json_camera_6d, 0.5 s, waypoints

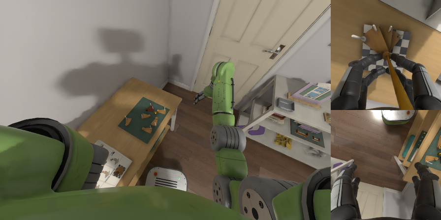R 266 -46 731, 0 53 84, -99 -14 9, 126, tips 18 -74 147, 18 74 147, -18 74 147, -18 -74 147. L -662 360 705, 17 60 78, -16 80 -58, 14, tips 18 17 146, 18 -14 145, -18 -7 143, -18 7 143. Base. Camera 870, 0 -53 -85
{"right": {"position": [0.266, -0.046, 0.731], "rotation": [-0.167, 0.833, -0.527, -0.986, -0.141, 0.089], "gripper": 0.126, "thumb": [0.018, -0.074, 0.147], "index": [0.018, 0.074, 0.147], "middle": [-0.018, 0.074, 0.147], "ring": [-0.018, -0.074, 0.147]}, "left": {"position": [-0.662, 0.360, 0.705], "rotation": [0.972, 0.028, -0.232, -0.162, 0.798, -0.580], "gripper": 0.014, "thumb": [0.018, 0.017, 0.146], "index": [0.018, -0.014, 0.145], "middle": [-0.018, -0.007, 0.143], "ring": [-0.018, 0.007, 0.143]}, "base": [0.000, 0.000, 0.000]}

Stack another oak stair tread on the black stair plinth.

{"right": {"position": [0.265, -0.047, 0.731], "rotation": [-0.167, 0.833, -0.528, -0.986, -0.141, 0.089], "gripper": 0.126, "thumb": [0.018, -0.074, 0.147], "index": [0.018, 0.074, 0.147], "middle": [-0.018, 0.074, 0.147], "ring": [-0.018, -0.074, 0.147]}, "left": {"position": [-0.663, 0.361, 0.706], "rotation": [0.972, 0.028, -0.232, -0.162, 0.798, -0.580], "gripper": 0.025, "thumb": [0.018, 0.021, 0.146], "index": [0.018, -0.019, 0.146], "middle": [-0.018, -0.011, 0.143], "ring": [-0.018, 0.010, 0.143]}, "base": [0.000, 0.000, 0.000]}
